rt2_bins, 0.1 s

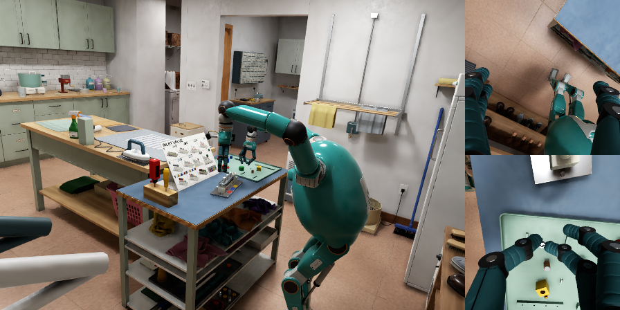R 507 -269 940, 3 4 -100, 100 -8 3, 14, tips 0 -9 145, 12 34 147, -12 9 147. L 398 425 1156, 0 0 -100, 35 -94 0, 126, tips 0 75 145, 12 -74 147, -12 -74 147. Base. Camera -93 1633 1597, 33 -90 -29, -93 -37 7

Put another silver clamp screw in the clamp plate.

0 132 149 130 128 128 131 255 128 128 128 128 128 128 128 128 128 128 128 128 128 128 128 0 128 128 128 128 128 128 128 128 128 128 128 128
